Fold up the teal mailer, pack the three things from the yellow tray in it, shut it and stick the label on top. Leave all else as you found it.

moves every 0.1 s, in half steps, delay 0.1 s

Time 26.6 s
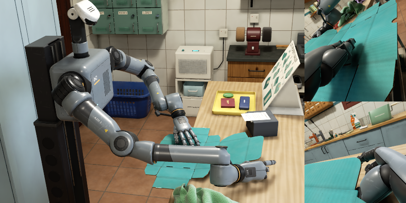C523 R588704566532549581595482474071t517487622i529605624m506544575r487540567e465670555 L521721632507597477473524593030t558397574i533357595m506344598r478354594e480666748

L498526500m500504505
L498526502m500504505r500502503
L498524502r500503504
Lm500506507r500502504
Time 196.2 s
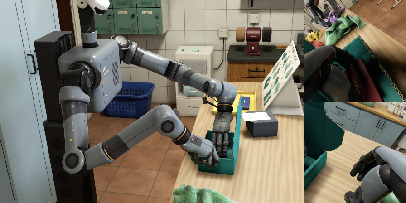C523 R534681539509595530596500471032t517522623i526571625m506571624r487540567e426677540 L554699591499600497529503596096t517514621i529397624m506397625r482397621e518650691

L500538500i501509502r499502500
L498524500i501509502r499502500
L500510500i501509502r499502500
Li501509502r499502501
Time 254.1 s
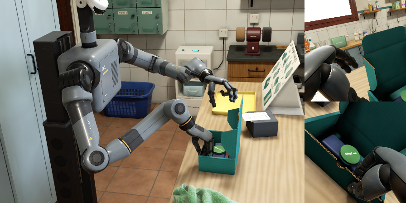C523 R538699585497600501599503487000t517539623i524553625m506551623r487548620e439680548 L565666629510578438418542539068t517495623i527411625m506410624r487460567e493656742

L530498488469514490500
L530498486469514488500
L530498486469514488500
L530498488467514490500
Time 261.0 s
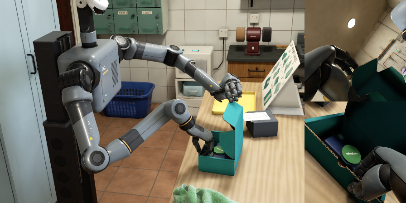C523 R538699585497600501599503487000t517539623i524554625m506551623r487547620e439680548 L573660607506549413519585549058t517491624i527417625m506417624r487459566e517640720

L523500563501494514500t500504500i500495500m500495500
L523500563502496512500e488482533
L522502559502496510500e488478531
L515502536
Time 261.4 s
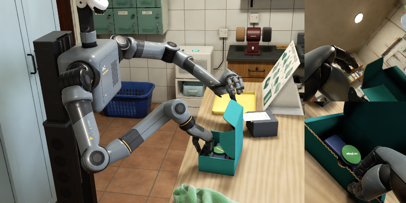C523 R538699585497600500599503487000t517539623i524554625m506551623r487547620e439680548 L576659621505550414508586551067t516495624i527412625m506411624r487460567e514637727

L508504511500498502500
hold
hold
R496530499t503526489i499483493m500494497r500498499 L502510512497486505500t500499500i500502500m500503500
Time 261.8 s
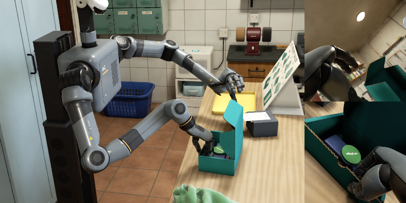C523 R538699585497600501599503487000t517539623i524554625m506551623r487547620e439680548 L577659624505550414506586551067t516495624i527411625m506411624r487460567e513636730

R496524499t501509497i500494498m500498499r500499500 L501516526494472509500t500493500i499508500m500508500
R496518499t500499500i500501500m500501500r500501500 L500518533492468510500t500490500i499511500m500512500
R496512499t500499500i500501500m500501500r500501500 L498516531492468510500t500490500i499511500m500512500
R498506498t500498500i500501500m500502500r500502500 L498516529494466509500t500490500i499510500m500507500
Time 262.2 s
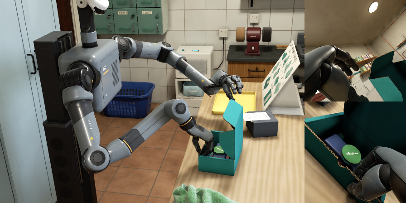C523 R538699585496600501599504487000t517538623i524556626m506552624r487548620e439680548 L578662630519547414491588546052t516488624i527420625m506420625r487460567e506640737

R500496498t500498500i500501500m500502500r500503500 L496512529494468509500t500491500i500505500m500505500
Rt500495500i501507500m500507500r499508500 L496508519495482505500t500499500e471512520
Rt500488500i501515500m500513501r499516501 Lt501488497i499508498m500509498r500499498e502474510
Rt500486500i501514499m500514500r498520501 Lt500499500i500501500m500501500r500499500e517460503
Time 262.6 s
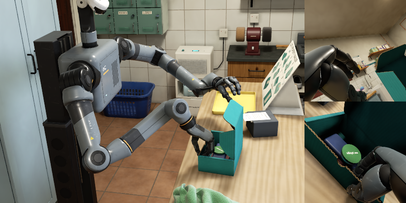C523 R538698585495600501599505487008t517534623i525560626m506557624r487553620e440680548 L577664635531545417479589540037t516481624i526427625m506427625r487460567e497646744

Rt500490500i501509499m500512501r499515501 Lt501490498i500505499m500504499r500500499e515458503
R498496500t500501500i500498499m500502500r500503500 L500500502500498500500t500503501i500497501m500497501r500500501e513458504
R495470503t500499501i500501500m500504501r500503500 L498506513497486505500e488494513
R495440503t500493500i501506500m500508500r499508500 L497512525496474509500r500500501e458532525
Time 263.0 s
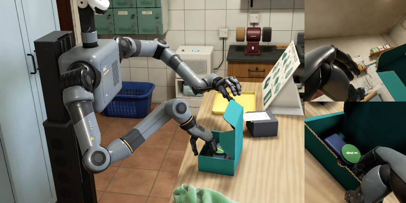C523 R537698584494600501599506487028t517525623i526569625m506568624r485569621e440680548 L578664635533545417478589539028t517475623i526430624m506430624r487460566e500637745

R495428493504504501500t500490500i501509500m500510500r499510500 L496516533494468509500e446550525
R495428476511508502500 L496516533494466509500e445550521
R499434453519512502500 L497520525496466509500e454544513
R501438433525518503500 L495524515497466507500e471528506
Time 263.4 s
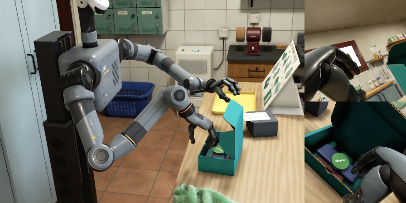C523 R536682581494600506598507483045t517516623i526577625m506578624r485578621e444678547 L578668642548544425463588528033t517478624i526428625m506428624r487460567e490646750

R501440424529520504500 L495528507499466504500e492510500
R503440424529520504500 L499532504501464504500e505504495
R510442427525518505500 L498538502503464505500
R519444431523516504500e525466471 L498536502503464505500
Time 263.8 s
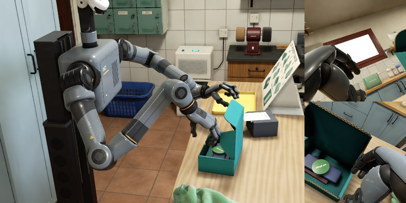C523 R537669566494596528595515471046t517515623i526578625m506578624r485578621e446677546 L577674644565546439454587516033t517478624i526428625m506428624r487460567e487650750

R539448439516508501500e534452465 L500536502503464504500
R561452447508500498500 L498536500501466504500
R575454455505496497500 L498536502501466504500
R580456462503496495500 L500534502501466504500
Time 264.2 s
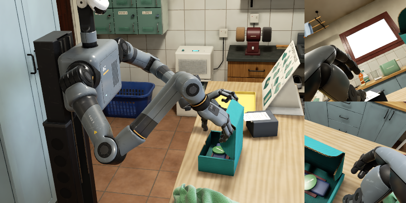C523 R547658553494592539593519470046t517515623i526578625m506578624r485578621e454667540 L577682645577549458448585504033t517478624i526428625m506428624r487460567e488656745

R575462479501496496500 L500522500503478504500
R564472504
R551484543500498498500 L498500500500498500500
R542496575
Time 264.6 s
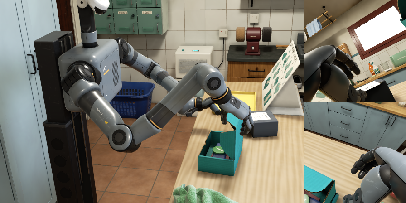C523 R563650551494591541594519473046t517515623i526578625m506578624r485578621e468656541 L577686646581551470446584498033t517478624i526428625m506428624r487460567e488662741

R534504587
R531504584
R527506576
R522506569
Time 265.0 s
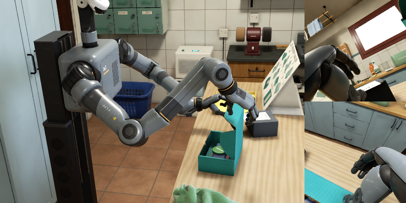C523 R570651569494591540595518473046t517515623i526578625m506578624r485578621e475655547 L577686646581551470446584498033t517478624i526428625m506428624r487460567e488662740

R513504546 L500498500
hold
hold
hold
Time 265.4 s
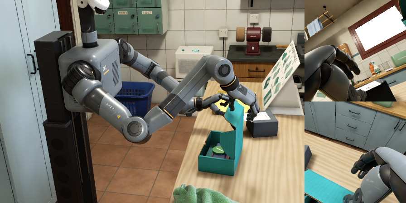C523 R573651577494592540595518473046t517515623i526578625m506578624r485578621e478655552 L577685646581551470446584498033t517478624i526428625m506428624r487460567e488662741

hold
hold
L498498502
L495496503
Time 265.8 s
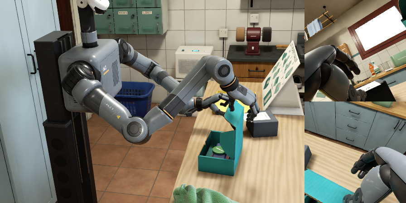C523 R572651577494591540595518473046t517515623i526578625m506578624r485578621e478655552 L577685646581551470446584498033t517478624i526428625m506428624r487460567e488662741

hold
hold
hold
R485508505499502496500
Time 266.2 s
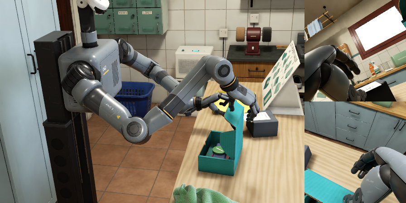C523 R572651577494591540595518473046t517515623i526578625m506578624r485578621e478655552 L577685646581551470446584498033t517478624i526428625m506428624r487460567e488662741

R471514508500502490500
R465514509497502484500
R465514509492500481500t499500500
R466516513492500481500
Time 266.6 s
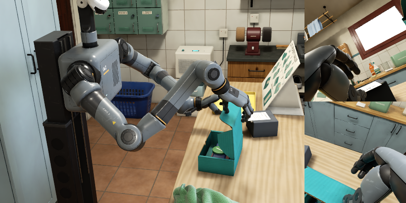C523 R567654579503592538596508472046t518515623i526578625m506578624r485578621e472662550 L577685646581551470446584498033t517478624i526428625m506428624r487460567e488662741

R468516513492500481500
R470518512493498483500
R474522511496496489500
R484528509498494500500
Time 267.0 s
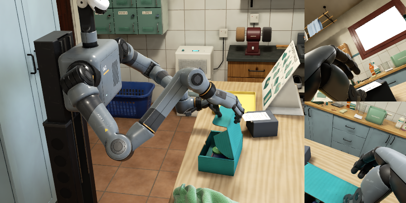C523 R560657581516593533596494472045t517516623i526578625m506578624r485578621e462670549 L577685646581551470446584498033t517478624i526428625m506428624r487460567e488662741

R493532505501490514500
R505532503505488524500
R510528500507488527500t499498500
R514526499508488531500
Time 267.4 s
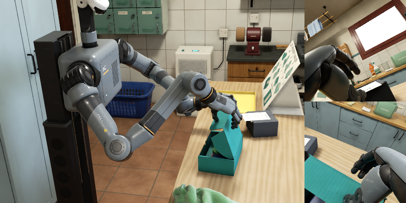C523 R559663582502593536598505479046t517516623i526578625m506578624r485578621e461670549 L577685646581551470446584498033t517478624i526428625m506428624r487460567e488662741

R514526499508488531500
R514524499508486531500
R514524499508486531500t499501501
R513522502506488531500t498502501
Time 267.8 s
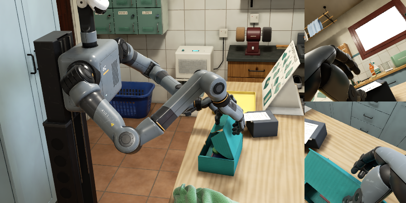C523 R561668582476588540595530490049t517512623i526578625m506578624r485578621e470664551 L577685646581551470446584498033t517478624i526428625m506428624r487460567e488662741

R507522503505488525500t498504500
R495520505499492504500t498506500
R481520506490498482500t498508500
R475518507486500470500t499508500
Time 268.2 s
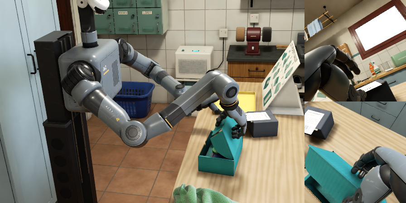C523 R561672583464585539591540497051t517511624i526578625m506578624r485578621e475659553 L577685646581551470446584498033t517478624i526428625m506428624r487460567e488662741

R475520507488500470500t500507499i500497500m500498500r500495500
R477522507488500470500t500512498i499493499m500496499r501494500
R477524507488500470500t501517497i499490499m500494499
R477526507488500470500t500514498i499493499
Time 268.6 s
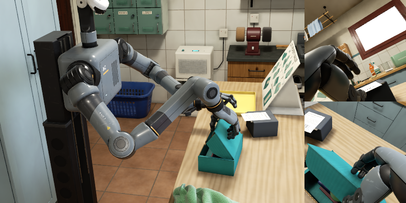C523 R556675585484594531598518495046t517514624i526576624m506578624r485574621e464668550 L577685646581551470446584498033t517478624i526428625m506428624r487460567e488662741

R477528507488500472500t500508499r500498500
R479530506488500472500t501502500i500497500m500497500
R481530506489500474500
R486520503495500485500t501502500i500499500m500498500
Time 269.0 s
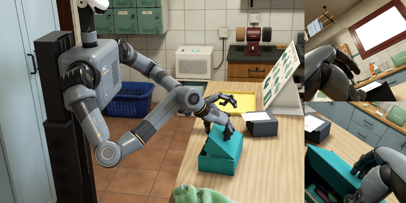C523 R553679586507597523600494494043t516516623i526574624m506576624r485572621e451676549 L577685646581551470446584498033t517478624i526428625m506428624r487460567e488662741

R494512501t500502500m500499500
Rt500502500i500499500
Rt500502500
Ri500501500
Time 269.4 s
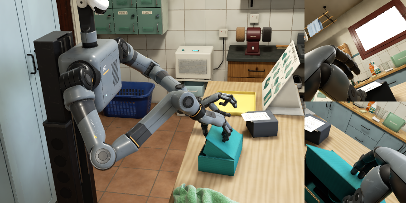C523 R552681587512597521599489494047t517512624i526575625m506577624r485573621e446678549 L577685646581551470446584498033t517478624i526428625m506428624r487460567e488662741

Rt500503500r500499500
hold
Rt499505500i500499500
Rt499508499i500497500m500498500
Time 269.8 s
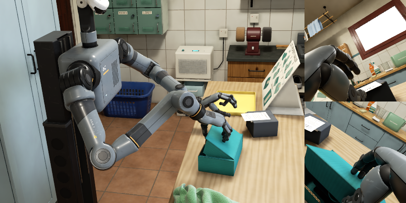C523 R551681587511597521599490494049t518511624i526575625m506577624r485573621e446678549 L577685646581551470446584498033t517478624i526428625m506428624r487460567e488662741

R500508498500500498500t500510499m500497500
R492518502493500487500i500497500
R483530505489500478500
R479532508485500476500t499506500i500498500e441518502
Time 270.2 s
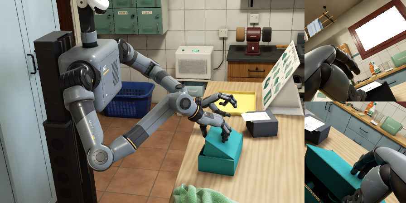C523 R551682587518597518598482495047t518512624i526574625m506577624r485573621e443679549 L577685646581551470446584498033t517478624i526428625m506428624r487460567e488662741

R482530510482500483500t499505500i500499500m500498501
R488522513481498498500t499502500i500502500m500501500r500503500
R493514514482500510500t499498500i501506500m500505500r499509500
R495518513486500511500t499496500i501509500m500507500r499513500
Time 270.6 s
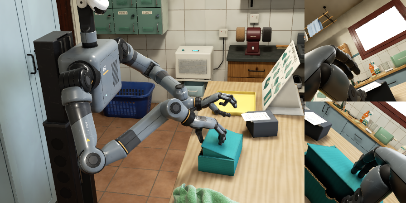C523 R548687588527596505596473498051t517511624i526578625m506580625r485574621e435682549 L577685646581551470446584498033t517478624i526428625m506428624r487460567e488662741

R494524511493498507500t499497500m500506500
R495528505497498505500t500497500i501505500m500504500
R496530503i500502500
R498516500m500501500r500501500
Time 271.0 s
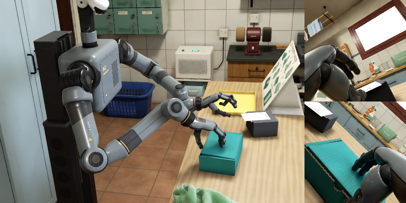C523 R546692590523597500597477499063t517507624i527586625m506587624r484585621e437682550 L577685646581551470446584498033t517478624i526428625m506428624r487460567e488662741

Rt500501500i500499500
Rt500501500
hold
R500506502m500499501
hold
R500508502m500499501
hold
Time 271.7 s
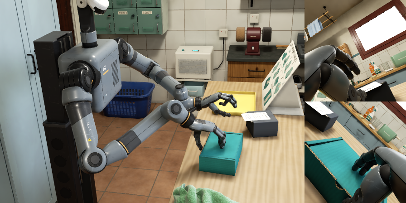C523 R546692590523597500597477500063t517507624i527586625m506587624r484586621e436682550 L577685646581551470446584498033t517478624i526428625m506428624r487460567e488662741

R500510500m500499501
Rm500498501
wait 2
R496492503
R493474504
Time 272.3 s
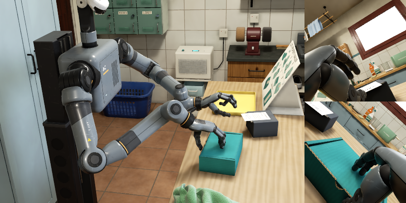C523 R546692590524597500597476500063t517507624i527586625m506588624r484586621e436682550 L577685646581551470446584498033t517478624i526428625m506428624r487460567e488662741

R491462496501494504500
R491462485497486505500t500497500i500504500m500504500r500504500
R495472473496476509500t500491500i501509500m500510500r499509500
R498480462495470513500t500486500i501512500m500515500r499514500 L500502498
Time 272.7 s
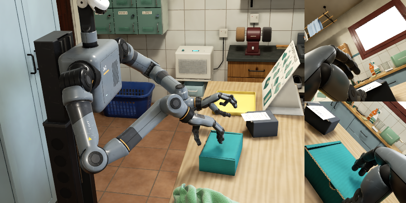C523 R544686588520598500598480507065t517506624i527588625m506587625r484588621e437680547 L577685646581551470446584498033t517478624i526428625m506428624r487460567e488662741

R502484457493466514500t500483498i501515499m500517499r498517500 L507510495
R502484457493466514500i501511499 L515518491
R502482457493466514500i501507498m500507499 L516520491500502500500
R504484458493466514500t500497499 L515518493
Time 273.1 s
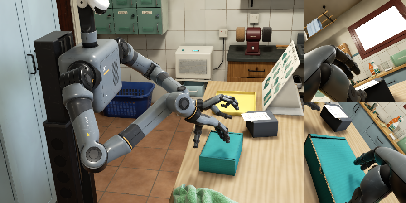C523 R544682578510600497594492533096t517489622i529605624m506605624r482606621e440672538 L579687645581551470446584498033t517478624i526428625m506428624r487460567e489663739

R504484460493466514500 L515516495
R506484460495466513500 L517514495
R509484462495466513500 L518510498
R509484462492466512500 L516508501
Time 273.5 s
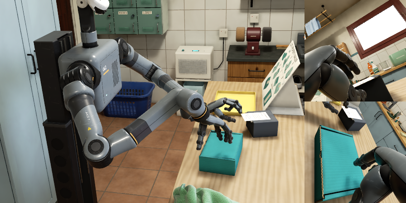C523 R545679569500600493582504557096t517487622i529602625m506607624r482607621e445663532 L582691644581551469446584498033t517478624i526428625m506428624r487460567e490665737

R509484464492466512500 L511504502
R511484463493466514500
R511486465493466514500
R513486465491466514500
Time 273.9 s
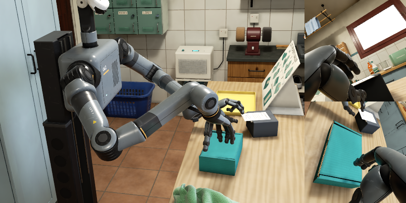C523 R547676561493599486563515576096t517487622i529602625m506607624r482607621e453655530 L584692644581551469446584498033t517478624i526428625m506428624r487460567e491665736

R514486467491466514500
R515486471492468512500
R509492482495482507500
hold
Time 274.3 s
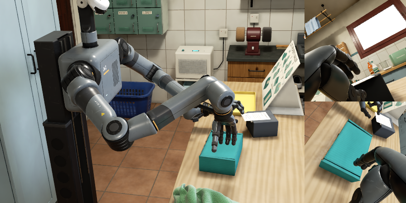C523 R550673554488597478541525587096t517487622i529602625m506607624r482607621e463647531 L584692644580551469446584498033t517478624i526428625m506428624r487460567e491665736

hold
hold
R500500500500500500500 L516500501
L533500502
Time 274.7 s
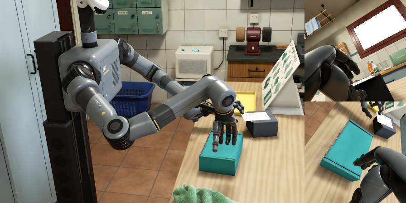C523 R550673553488597477541526588096t517487622i529602625m506607624r482607621e464646532 L585692644580551469446584498033t517478624i526428625m506428624r487460567e491665736

L537500501
L531500500
R498500500 L516500501
hold
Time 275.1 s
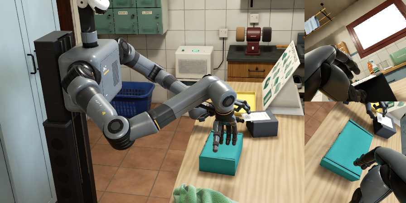C523 R550673553488597477541526588096t517487622i529602625m506607624r482607621e464646532 L592692644581551469446584498033t517478624i526428625m506428624r487460567e493665733

hold
Lt500496500i500503500m500503500
L500500500t500494500i499506500m500505500
hold
Lt500495500i499506500m500505500
